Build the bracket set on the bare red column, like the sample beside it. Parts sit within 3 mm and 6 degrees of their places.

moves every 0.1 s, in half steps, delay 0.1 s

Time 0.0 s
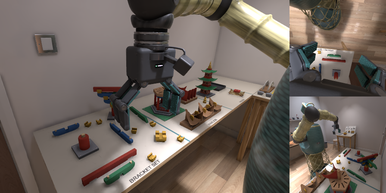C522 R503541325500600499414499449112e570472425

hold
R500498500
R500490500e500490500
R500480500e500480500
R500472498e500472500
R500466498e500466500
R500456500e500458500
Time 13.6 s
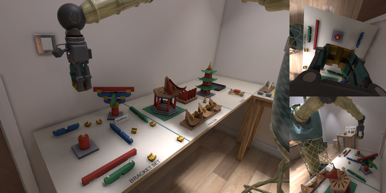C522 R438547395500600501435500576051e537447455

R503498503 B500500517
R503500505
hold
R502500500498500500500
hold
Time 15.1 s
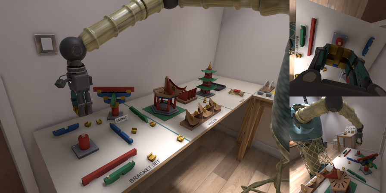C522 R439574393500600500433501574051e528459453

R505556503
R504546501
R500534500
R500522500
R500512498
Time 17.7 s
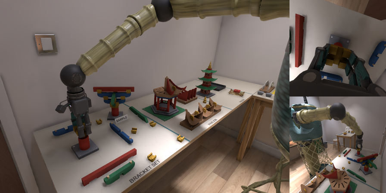C522 R435596392500600500434500575051e521473447

R500510498
R500512498
R499514498
R499516496
hold
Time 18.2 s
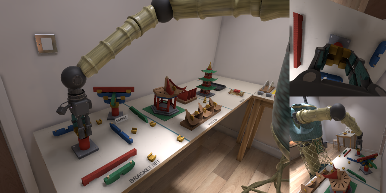C522 R436598392500600501434499575051e520475447

hold
hold
R499500496498500500511
hold
hold
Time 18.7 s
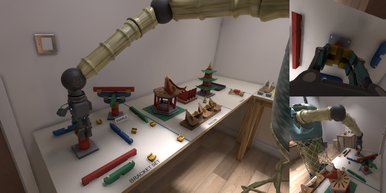C522 R436599392500600501434500575052e520475446

R501498502
R501498502
hold
hold
R498474500
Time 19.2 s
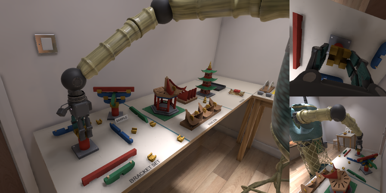C522 R436599392500600500434500575062e520475447

R498448500
R495432505e513468514
R486434513500500500494
R465456530
R447486546500502500493
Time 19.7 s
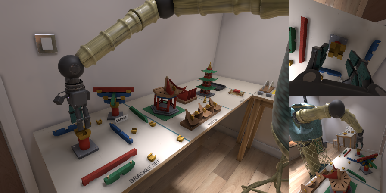C522 R434586393500600500434500575058e523469449

R431508559
R423518567500500500494
R418522570
R421522569500500500495
R426526564
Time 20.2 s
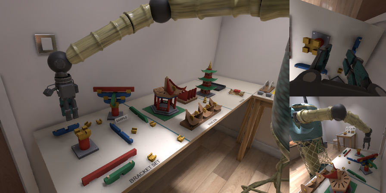C522 R415587410501600499434501575045e518476443

R434536558501500502495
R456544536
R477550519
R490546508
R498536501
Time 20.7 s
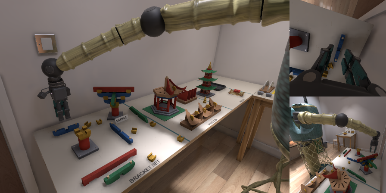C522 R401597422501600499434501575035e510490432

R500522500
R500514498
R500506498
hold
R500500500
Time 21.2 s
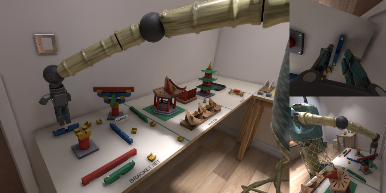C522 R400603423500600500434500575035e509494430

hold
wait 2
R503518503
R506536508
R504544507
R501540504
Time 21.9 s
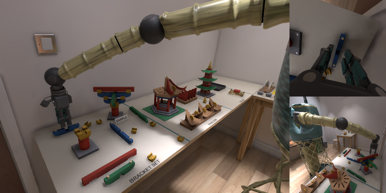C522 R401607423500600500434500575035e509497429

R502530500
R502520500
R500508500
hold
R500500498500500500476
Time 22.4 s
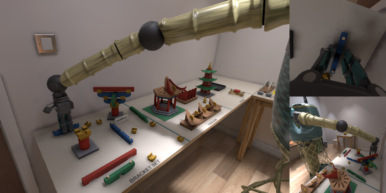C522 R401615424500600500434500575035e509503426

hold
hold
hold
hold
hold
R500476498
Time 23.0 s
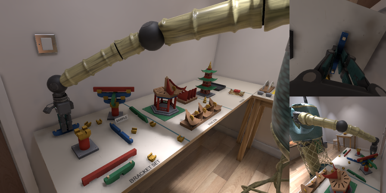C522 R401615424500600500434500575014e509503426

R505452495
R521432483
R537428466
R549428455
R557436444
